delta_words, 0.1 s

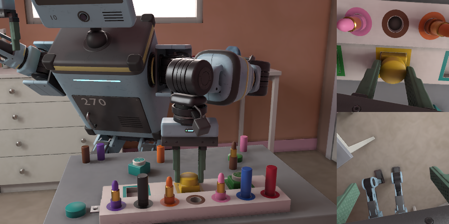R -463 44 904, 0 100 0, -98 0 22, 110. L 41 300 634, 0 100 0, -100 0 4, 37. Base. Camera 346, 0 25 97, 100 1 0

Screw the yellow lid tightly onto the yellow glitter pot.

R right 0 L down 1 away 1 cw 1 open 13 B500500500
